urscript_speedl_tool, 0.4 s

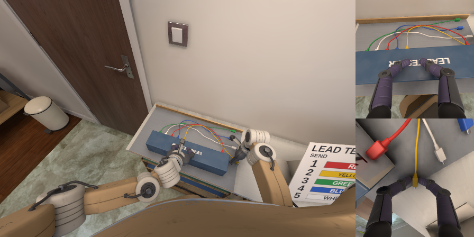R 295 712 258, 0 100 1, 84 0 54, 14, tips 0 -16 146, 0 15 146. L 31 630 288, 27 68 68, 93 -1 -37, 19, tips 0 19 146, 0 -17 146. Base. Camera 738, 0 81 59, 100 0 0

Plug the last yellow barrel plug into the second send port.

speedl(in_tool([0.000, 0.000, 0.000, 0.00, 0.00, 0.00]), a=5) # right
rq_move(255) # right
set_thumb([0.000, 0.026, -0.011]) # right
set_index([0.000, -0.041, -0.016]) # right
speedl(in_tool([0.000, 0.000, 0.000, 0.00, 0.00, 0.00]), a=5) # left
rq_move(187) # left
set_thumb([0.000, -0.002, -0.001]) # left
set_index([0.000, -0.002, -0.002]) # left
set_base([0.000, 0.000, 0.000])
